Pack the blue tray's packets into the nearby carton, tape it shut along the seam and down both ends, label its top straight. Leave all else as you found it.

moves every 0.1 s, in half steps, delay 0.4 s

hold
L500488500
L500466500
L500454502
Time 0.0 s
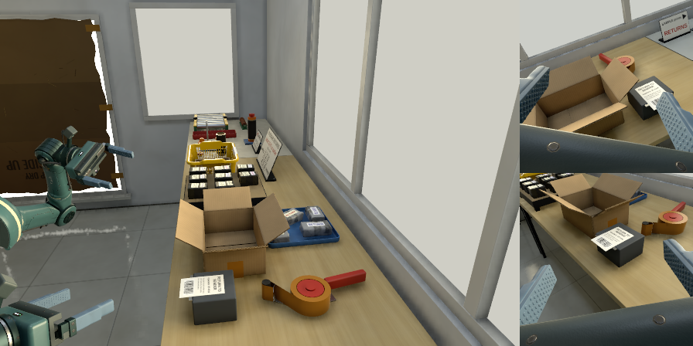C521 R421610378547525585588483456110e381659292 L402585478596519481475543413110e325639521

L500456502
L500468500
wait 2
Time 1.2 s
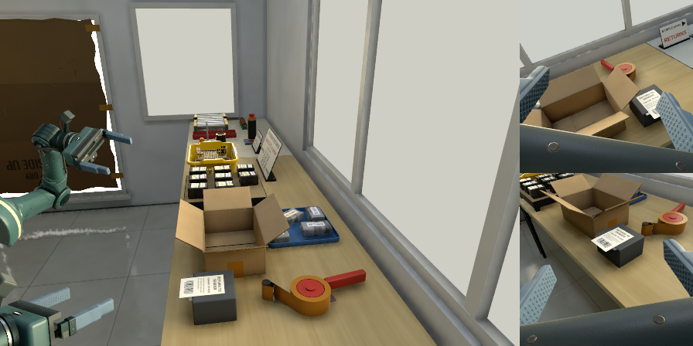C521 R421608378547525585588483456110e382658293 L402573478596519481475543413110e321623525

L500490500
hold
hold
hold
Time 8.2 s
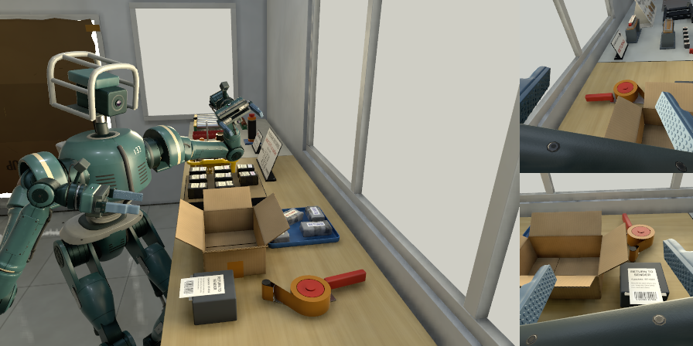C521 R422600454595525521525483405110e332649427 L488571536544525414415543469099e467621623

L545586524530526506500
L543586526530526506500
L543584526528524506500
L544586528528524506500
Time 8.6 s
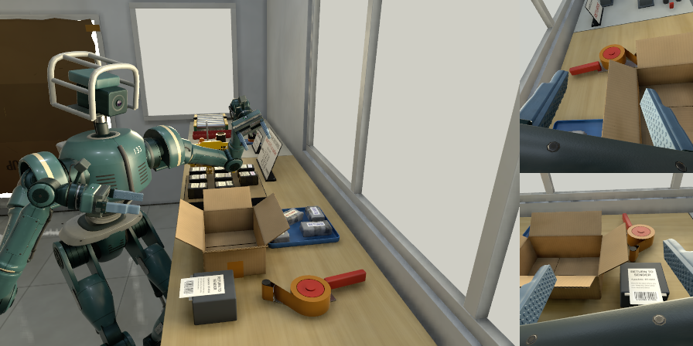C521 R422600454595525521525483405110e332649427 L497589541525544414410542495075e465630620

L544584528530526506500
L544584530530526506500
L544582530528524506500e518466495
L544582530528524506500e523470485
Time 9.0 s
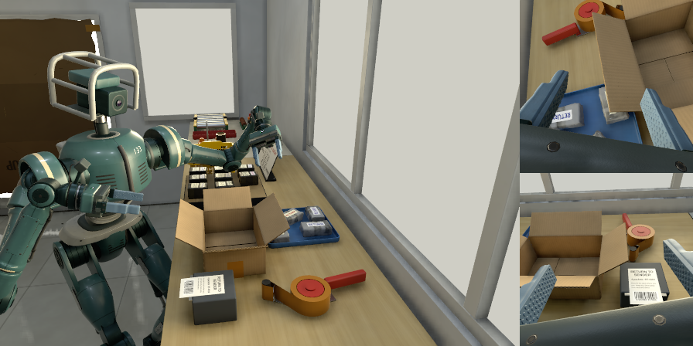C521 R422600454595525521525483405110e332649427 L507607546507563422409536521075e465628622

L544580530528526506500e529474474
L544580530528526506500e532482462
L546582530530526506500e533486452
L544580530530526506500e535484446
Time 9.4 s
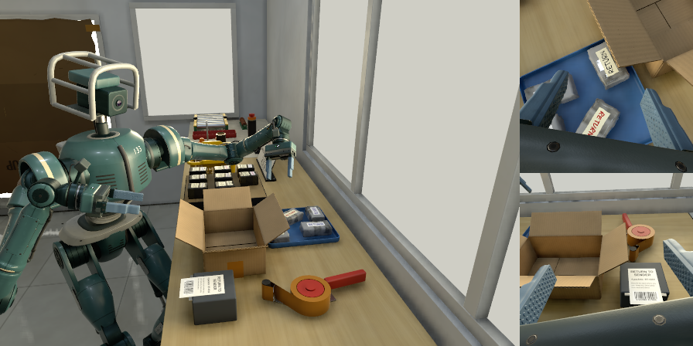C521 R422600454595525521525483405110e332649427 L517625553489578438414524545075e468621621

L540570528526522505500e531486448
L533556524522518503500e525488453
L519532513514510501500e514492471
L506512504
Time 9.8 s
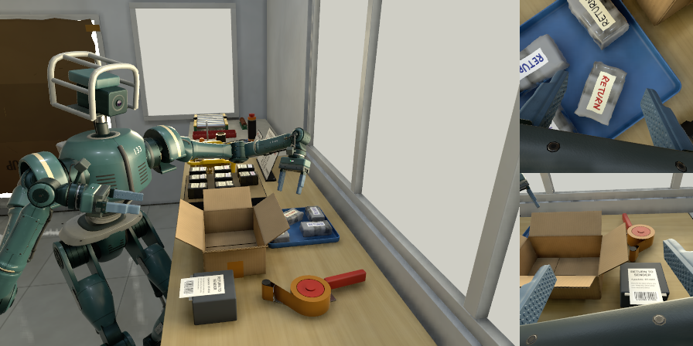C521 R422600454595525521525483405110e332649427 L527642559474587459424508564075e476617611

hold
hold
L493518490500502500503
L485538483
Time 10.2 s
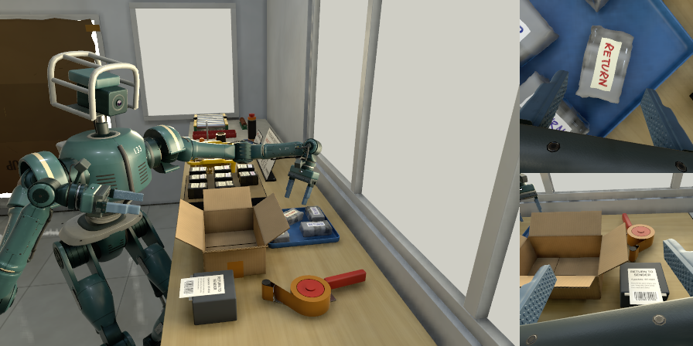C521 R422600454595525521525483405110e332649428 L531650562470591470430500571075e479615605

L483546479500502500500
L485544483
L487540487
L489536491
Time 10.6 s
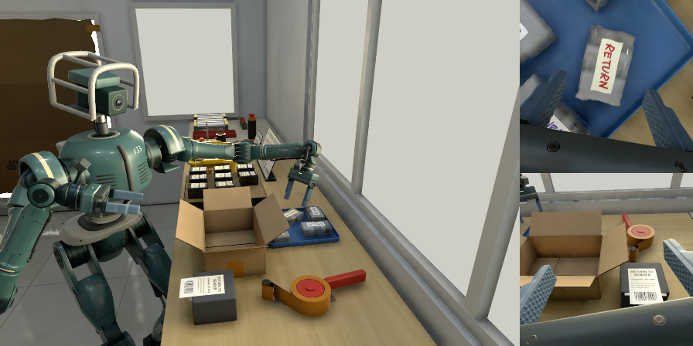C521 R422600454595525521525483405110e332649428 L530654560470591471430500572078e479617606

L489534491
L492530492
L496518494
hold
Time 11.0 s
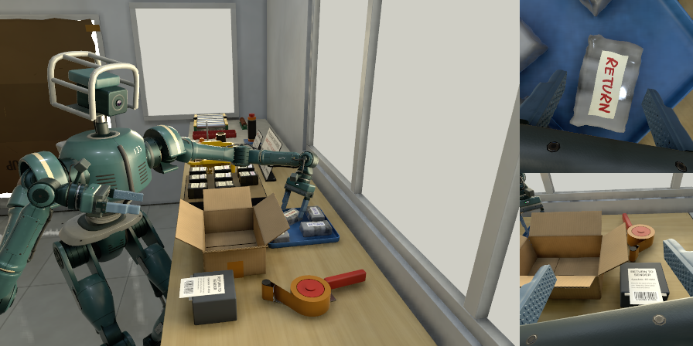C521 R422600454595525521525483405110e332649428 L527663557470591471430500572078e477620607

L500500500
hold
hold
hold
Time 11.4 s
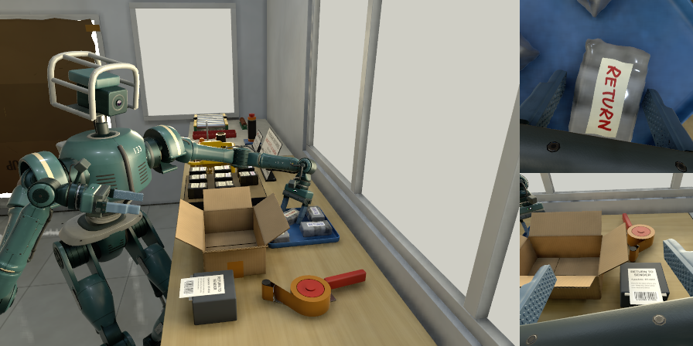C521 R422600454595525521525483405110e332649428 L526667556470591471430500572078e477622607

L500500500500502500497
hold
L500500500500500500497
hold
L500500500498500500497
hold
L500500500500500500497
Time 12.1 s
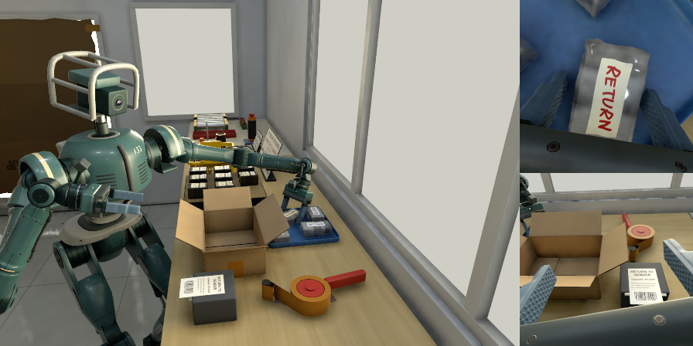C521 R422600454595525521525483405110e332649428 L526667556469591471431500572072e477622607

hold
L500500500500500500497
hold
L500500500500500500497
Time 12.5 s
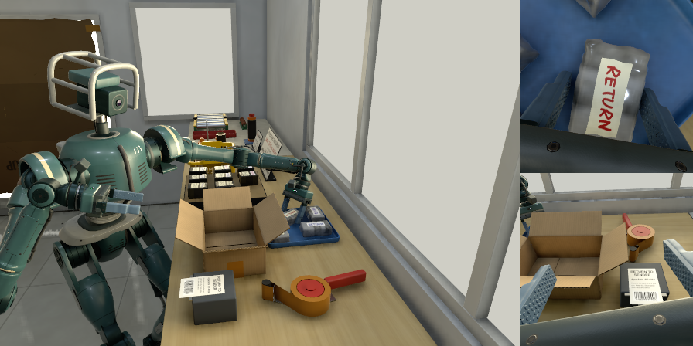C521 R422600454595525521525483405110e332649428 L526667556469590470431500572066e476622607

hold
L500500500500500500497
hold
L500500500500500500497
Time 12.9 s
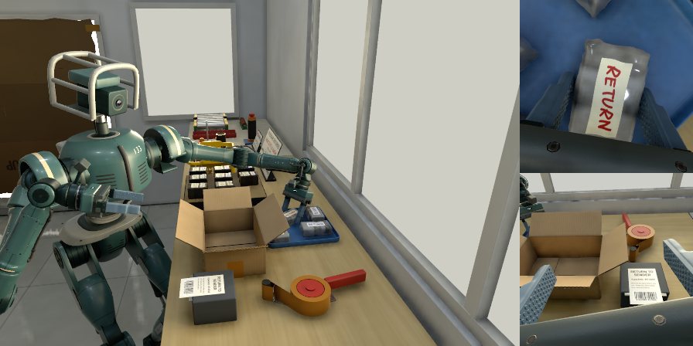C521 R422600454595525521525483405110e332649428 L526667556469590470431500572060e476622607

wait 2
L500500500500500500497
L502486502
L506462506
L508432506504496502500
L506408504508490506500
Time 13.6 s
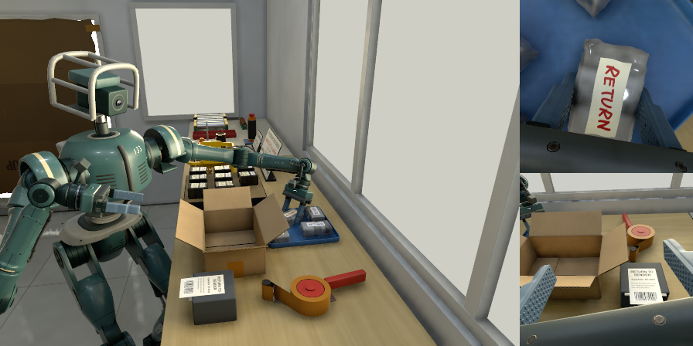C521 R422600454595525521525483405110e332649428 L526667556469590470431500572057e476622607

L500398500513486509500e517456483
L496402498515482511500e515448485
L492406492517482511500e515438483
L483410479517482511500e513422487
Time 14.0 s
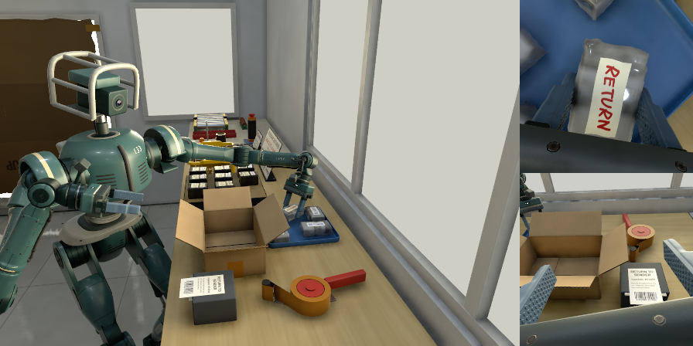C521 R422600454595525521525483405110e332649428 L527657557469591472429498571057e478617606

Re498500500 L470416466517480511500e507418490
L455430452519478513500e503436486
L442446435519478513500e507454478
L436466423519480513500e506474472
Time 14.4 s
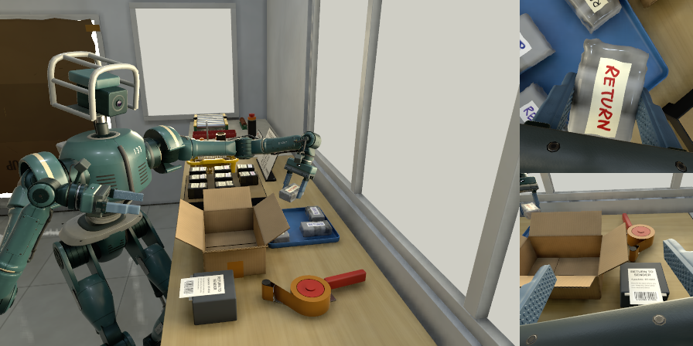C521 R422600454595525521525483405110e332649427 L525636556464591478422484560057e482603602

L432478420519478513500e508486468
L431486418519478513500e510494461
L431490416517478513500e510494457
L433498414508478504500e505498474
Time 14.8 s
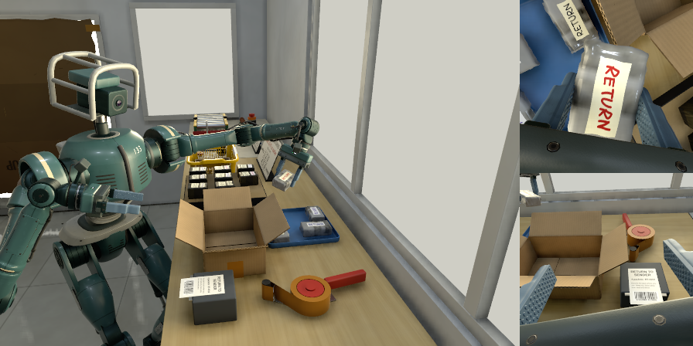C521 R422600454595525521525483405110e332649427 L515622544458590484416469545057e483593598

L435504413497478490500e501496490
L437508413491478482500
L441512411487478481500
L443520411487480479500
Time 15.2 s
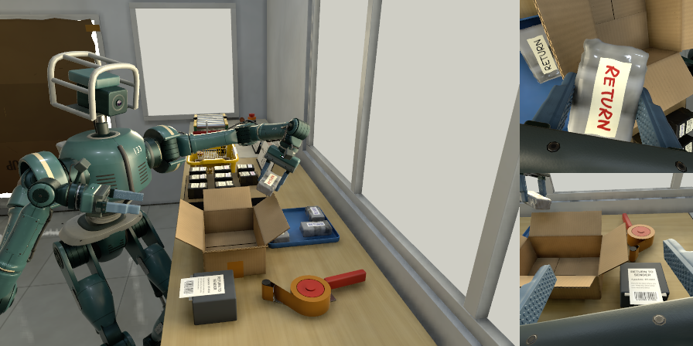C521 R422600454595525521525483405110e332649427 L500620526452587489414456526057e485592590

L445532417487480477500
L452554427487478477500
L463574440487478477500
L478590459487480477500
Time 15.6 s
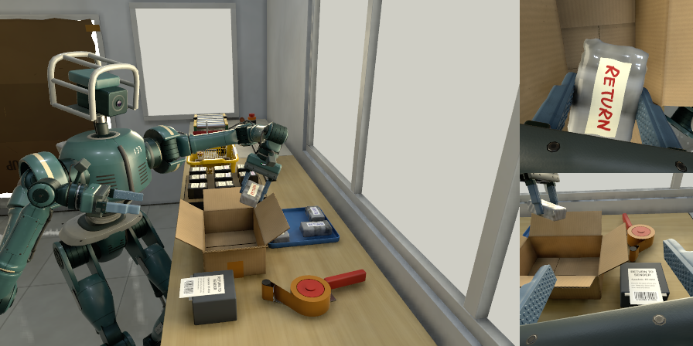C521 R422600454595525521525483405110e332649427 L486622507466591478406468513057e485591588

L493600474487480477500
L501598486487480479500
L502590492487482481500
L502574496491488488500
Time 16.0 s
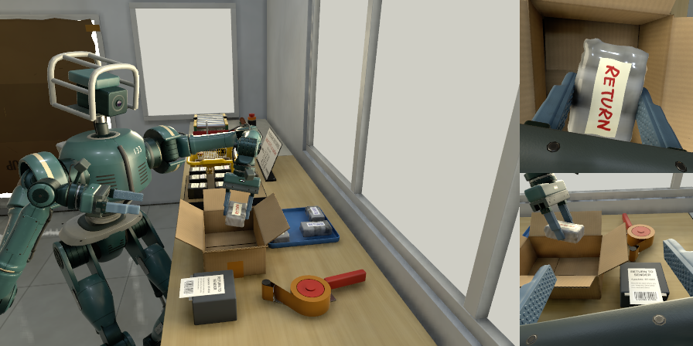C521 R422600454595525521525483405110e332649427 L476635492486593467401485499057e486595585

L500558500
L502548500500500498500
L500540500
L500524502
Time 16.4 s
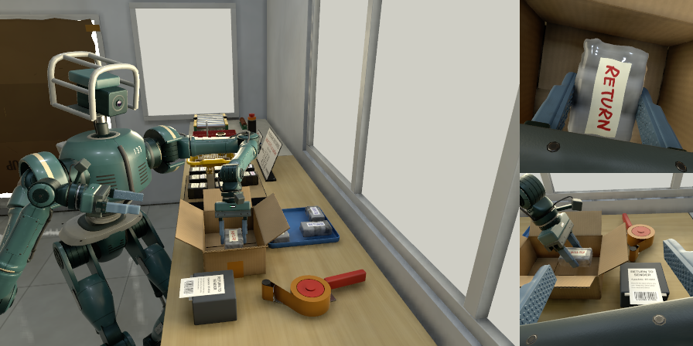C521 R422600454595525521525483405110e332649427 L476656489505591459401499486057e486603586

hold
hold
hold
L500500500500500500513
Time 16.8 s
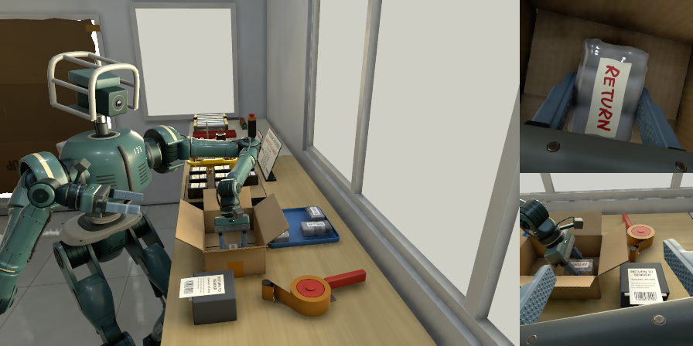C521 R422600454595525521525483405110e332649427 L476666489506591458401500485057e486606585

hold
hold
hold
L500488500
L500464500
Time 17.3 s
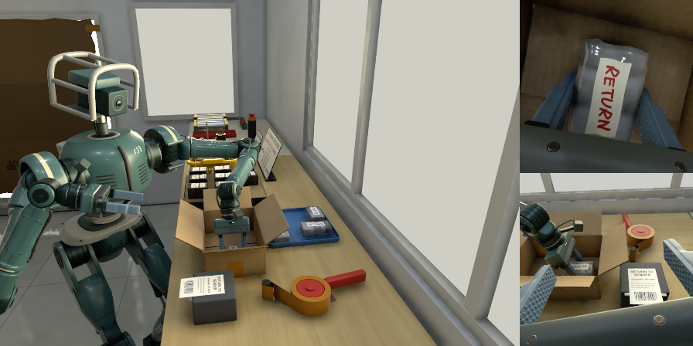C521 R422600454595525521525483405110e332649427 L476666489506591458401500485066e486606585

L502436500
L506414504
Re498500500 L519404517e497458524
L536412536498500500500e491460549
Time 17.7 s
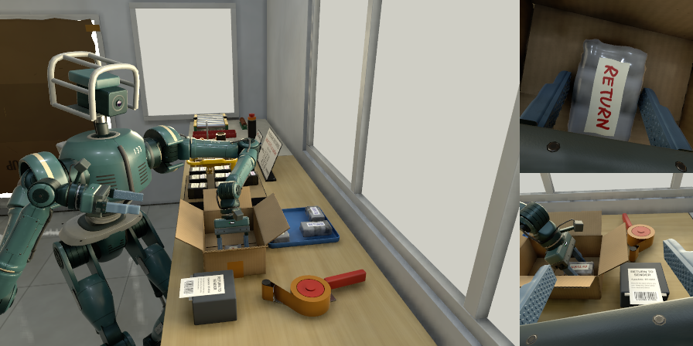C521 R422600454595525521525483405110e332649427 L476664489506591458401500485070e486605586

L549424549496500500500
L557430555496502500500
L561436559496502500500
L566448565496502500500
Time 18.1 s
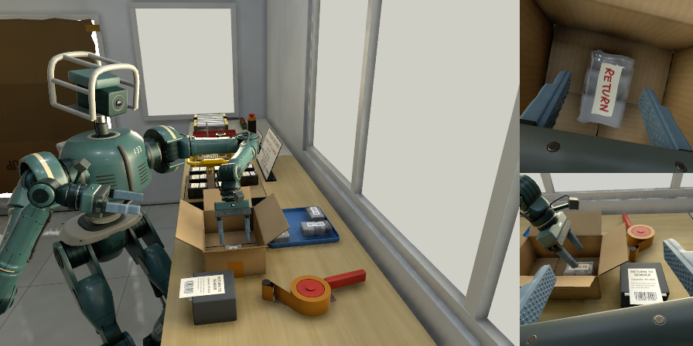C521 R422600454595525521525483405110e332649427 L479646492506590458401500485070e485597591

L570460568
L572470572496502500500
L574478574
L574488576496500500500e478500541
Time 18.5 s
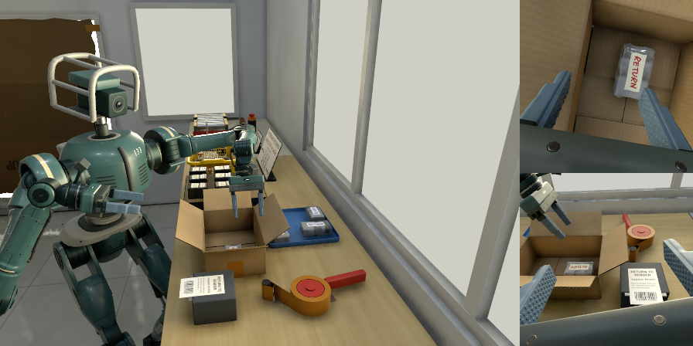C521 R422600454595525521525483405110e332649427 L491631505506589454401500487070e481595605

L574494574496502498500
L574500576
L574508576498502500500
L574514574496502500500
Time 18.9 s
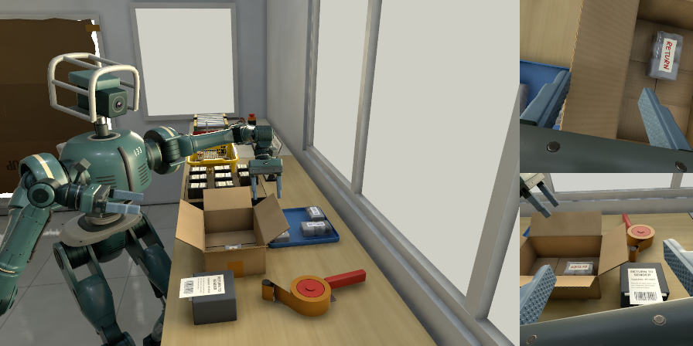C521 R422600454595525521525483405110e332649427 L507625520505587451401499488070e476596615

L572522574
L570530574496502498500
L568538570
L568548568496502500500
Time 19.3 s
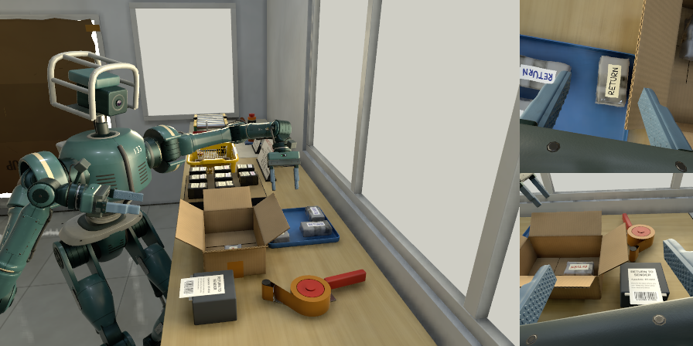C521 R422600454595525521525483405110e331649427 L523625537505586449401499490070e473598620

L563554563
L559560561498502498500
L551558553498502498500
L540548544498500498500
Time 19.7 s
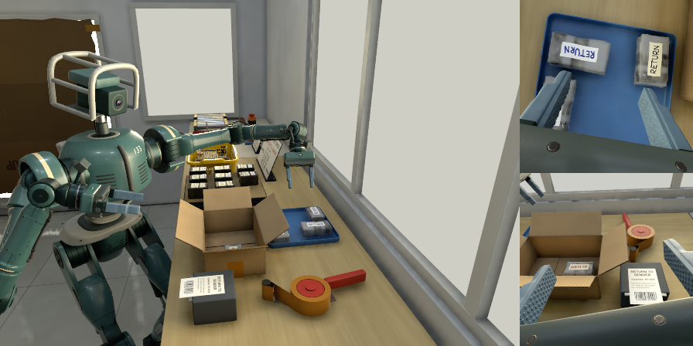C521 R422600454595525521525483405110e331649427 L538632553505584446400500491070e473599620

L528532529498500500500
L513514513
hold
hold
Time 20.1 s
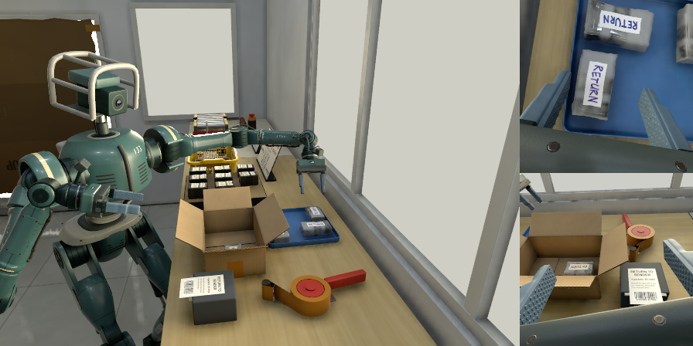C521 R422600454595525521525483405110e331649427 L551645565504582443400500492070e476602614

L495518488500498498506
L489536479500496498500
L487544475500494500500e493504514
L491542476500494500500e498500506
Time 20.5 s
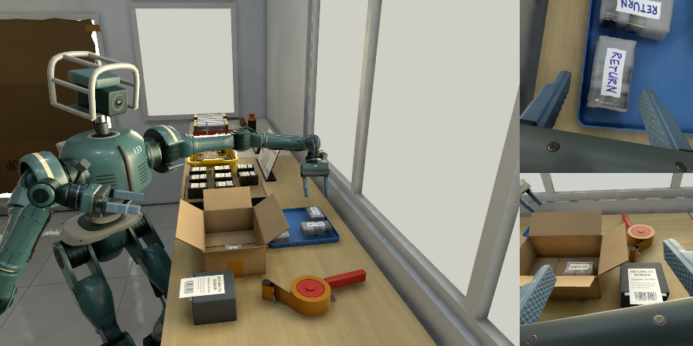C521 R422600454595525521525483405110e331649427 L553648568504582442400500492070e477603612

L497538478e502506496
L499536482
L501534486
L501528488
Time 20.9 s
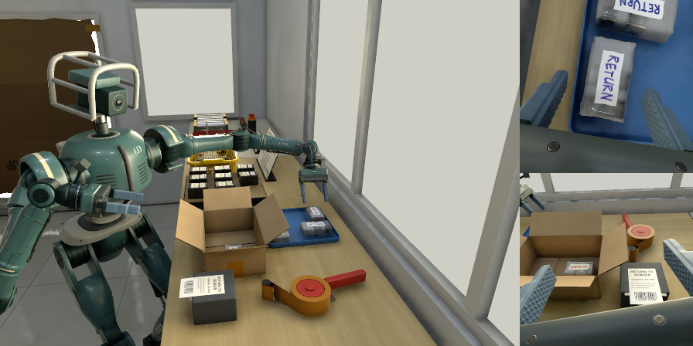C521 R422600454595525521525483405110e332649427 L551655563506582443401500489076e476604615

L500516492
hold
L500504500
hold
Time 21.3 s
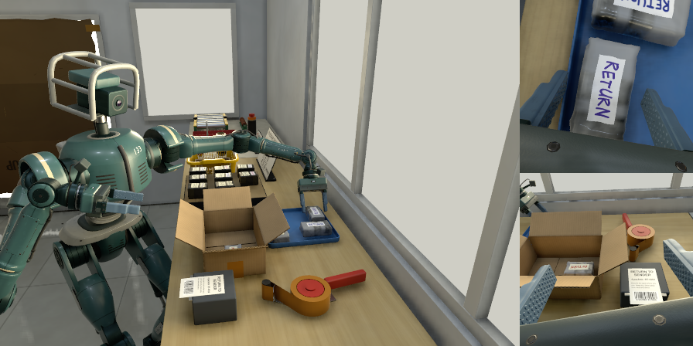C521 R422600454595525521525483405110e332649427 L551663560507582443401500488076e477606613

hold
L500500500
L500498500
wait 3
L500498500500500500497
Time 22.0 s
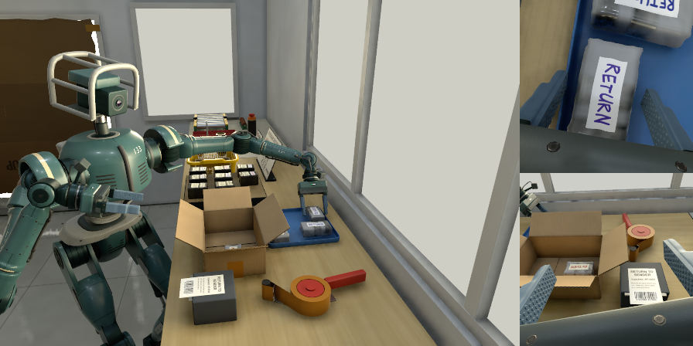C521 R422600454595525521525483405110e331649427 L551663559507582443401500488076e477607612

hold
L500500500500500500497
L500500500500500500497
L500500500500500500497
L500500500500500500497
L500500500500500500497
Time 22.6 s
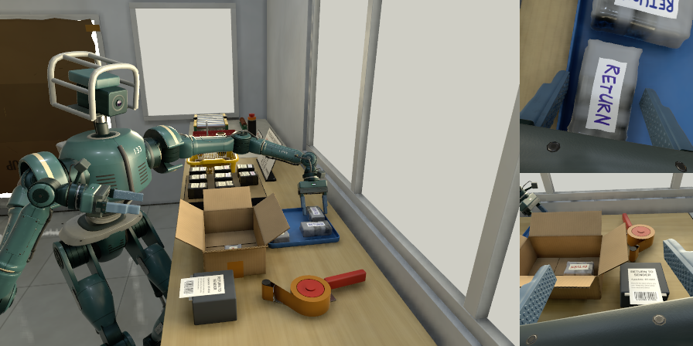C521 R422600454595525521525483405110e332649427 L551663559507582443401500488071e477606612

L500500500500500500497
L500500500500500500497
L500500500500500500497
L500500500500500500497
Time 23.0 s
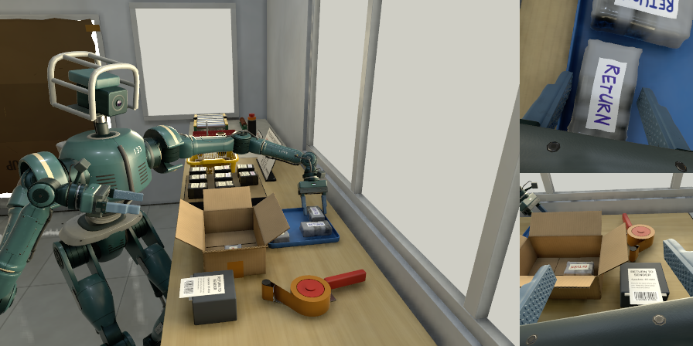C521 R422600454595525521525483405110e332649427 L551663559507582443401500488065e477606612

L500500500500500500497
L500500500500500500497
L500500500500500500497
L500500500500500500497
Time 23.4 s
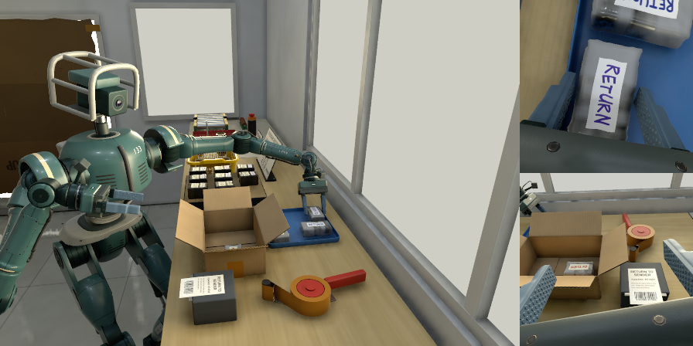C521 R422600454595525521525483405110e332649427 L551663559507582443401500488059e477606612

L500500500500500500497
L500500500500500500497
L500500500500500500497
hold
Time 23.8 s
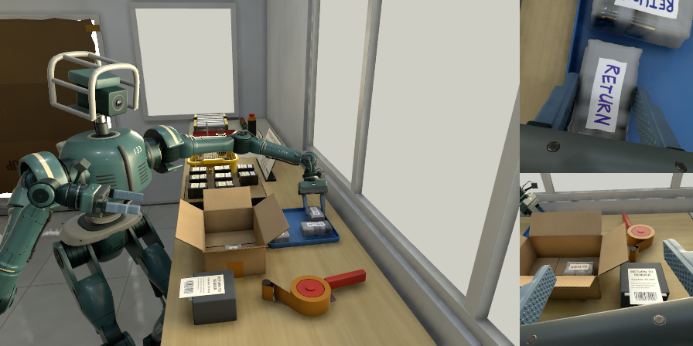C521 R422600454595525521525483405110e332649427 L551663559507582443401500488053e477606612

L500500500500500500497
L500496502
L498476508
L499448512
L499418512500492500500
L501398510500486500500
L500390504500480500500
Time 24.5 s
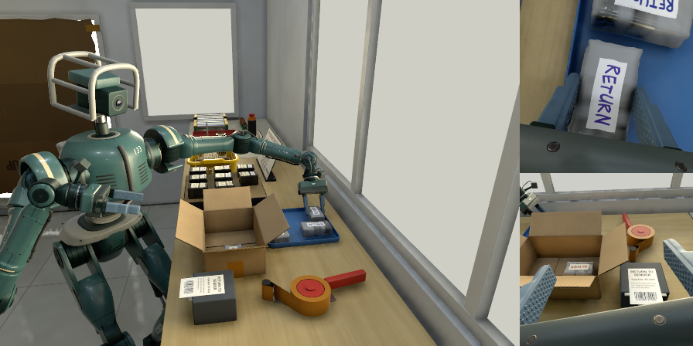C521 R422600454595525521525483405110e332649427 L551661559507582443401500488052e477606613

L502390498500476500497
L502390498500476500500
L502388498500476500500
L500390498498476500500
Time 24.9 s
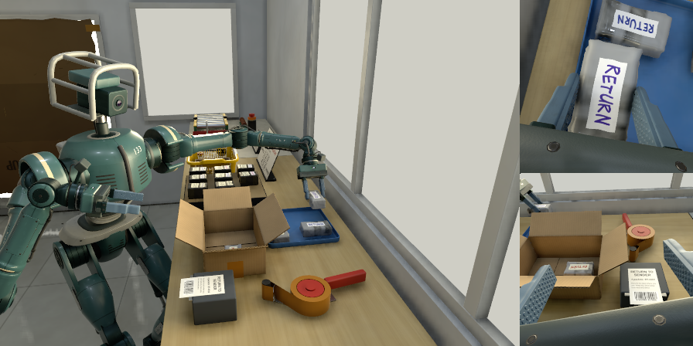C521 R422600454595525521525483405110e332649427 L551641562512582444402500479052e474601618

L500392496498476498500
L498390496500476498500
L492390492500476500500e509462479
L477396483500476500500e505462484
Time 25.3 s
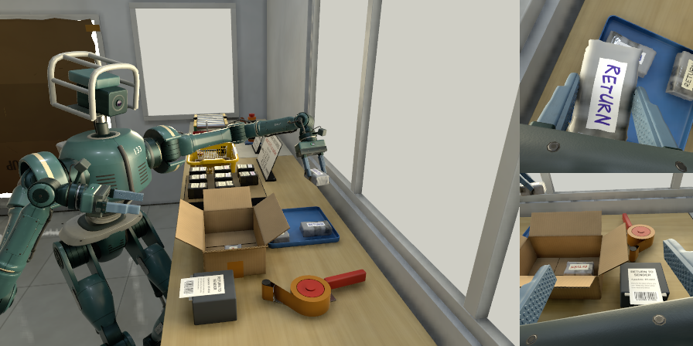C521 R422600454595525521525483405110e331649427 L551617561522582447408500462052e474596618

L461404474500476500500e499470490
L444422463500476498500
L429440456500476498500
L419462450498476500500
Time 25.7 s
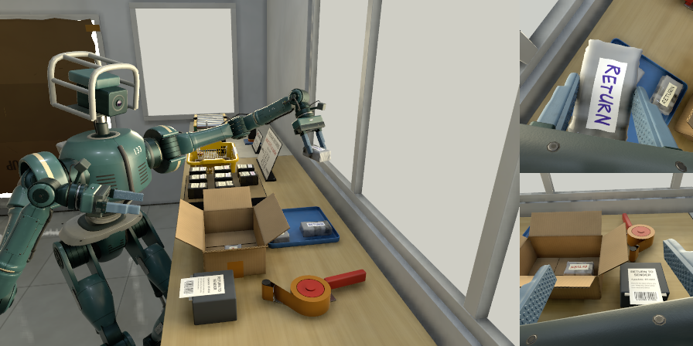C521 R422600454595525521525483405110e332649427 L548594560531582452416500446052e475589615

L413480447498476500500
L411492445498476500500
L411498443498476500500
L409500443498476502500e505478482
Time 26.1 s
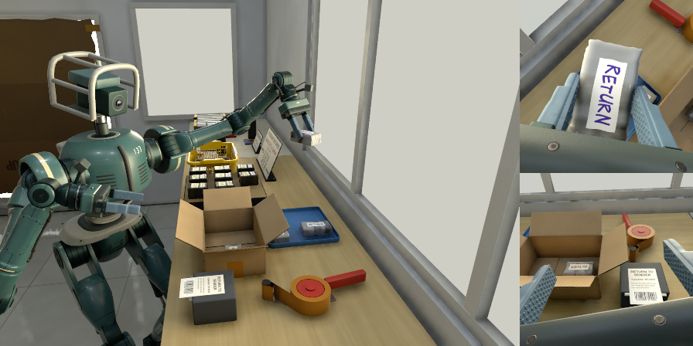C521 R422600454595525521525483405110e332649427 L534581551540582458427501432052e474586615

L409500445500476502500
L409502445500476500500
L409506443498476500500
L411520445498476500500e509464451
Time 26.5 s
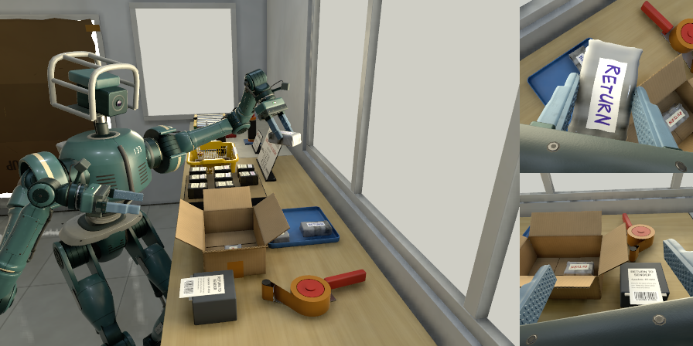C521 R422600454595525521525483405110e332649427 L514580539547581466441500419052e475583613

L415536451498476502500e504460456
L428556458498476502500e498460464
L442576467500476500500e500470466
L461594478500478500500e506492468
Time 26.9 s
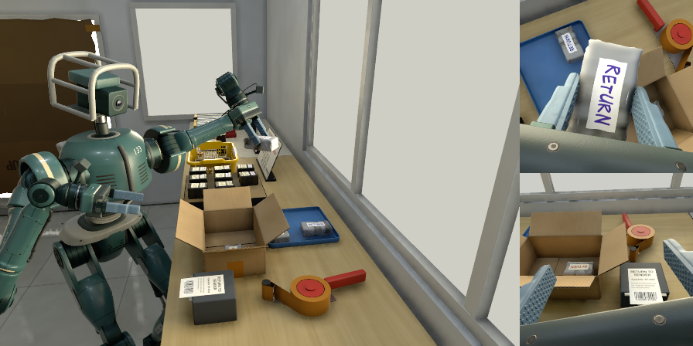C521 R422600454595525521525483405110e332649427 L494582527553581475457500410052e477576603

L475602487498478502500e512510469
L486606495498476502500
L492608500500476500500
L496610500500476500500
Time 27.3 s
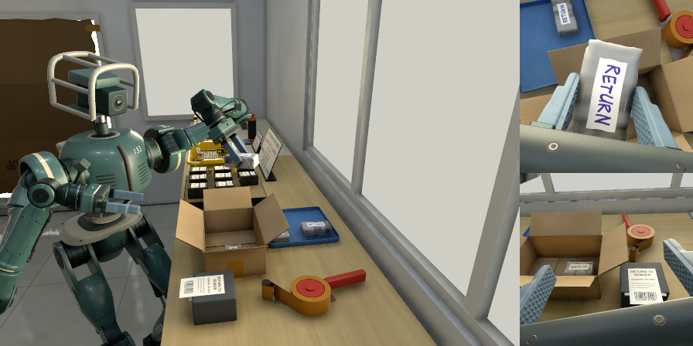C521 R422600454595525521525483405110e331649427 L482598519556581485473501404052e478570595

L496608502498476500500
L496608502498478500500e514534463
L496606502500478500500
L496602502500478500500
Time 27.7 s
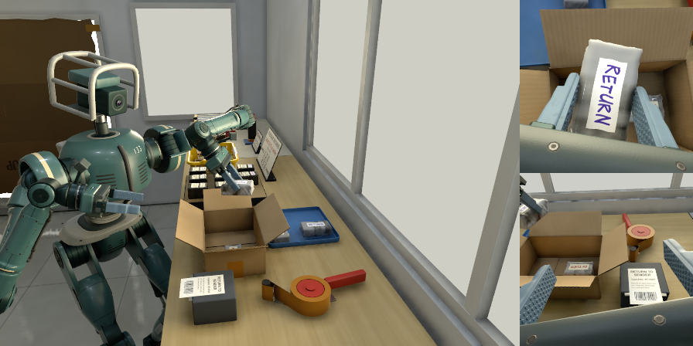C521 R422600454595525521525483405110e331649427 L480621519558582495492500400052e482576588

L496596502500480500500
L498578502500488500500
L498558500500494502500e505524486
L498546500e501514486
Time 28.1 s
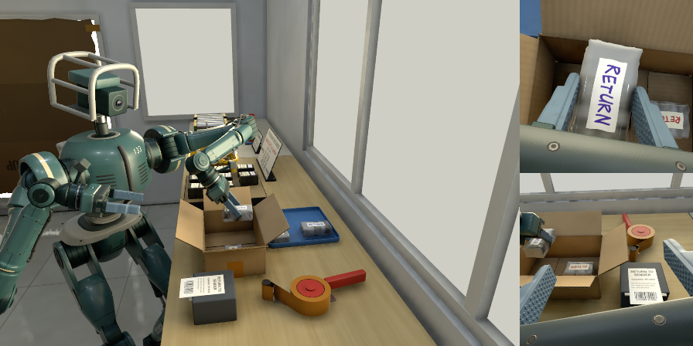C521 R422600454595525521525483405110e332649427 L479645519558581505509500400052e485585579

L498540500e501520490
L500522500e502514498
L500506500
hold
